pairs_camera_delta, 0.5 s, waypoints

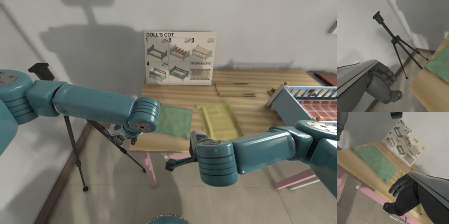R 87 141 463, 0 66 75, 14 -74 66, 28, tips 15 25 124, 21 68 126, 4 68 125. L -153 107 493, 0 66 75, 98 16 -15, 28, tips 15 -25 124, 21 -69 126, 4 -69 125. Base. Head 0 49. Camera 1314, 0 -66 -75

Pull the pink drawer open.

R: position x=+14 y=+15 z=+11 rotation rx=+2.0 ry=-1.3 rz=-1.6 grip=+8 thumb thumb_x=+0 thumb_y=-4 thumb_z=+0 index index_x=+0 index_y=+4 index_z=-1 middle middle_x=+0 middle_y=+4 middle_z=+0 | L: position x=+5 y=-9 z=+6 rotation rx=-0.1 ry=+9.0 rz=+10.2 grip=+18 thumb thumb_x=+0 thumb_y=+9 thumb_z=+0 index index_x=+0 index_y=-9 index_z=+0 middle middle_x=+0 middle_y=-9 middle_z=+0 | base forward=+0 left=+0 turn_left=+0.0
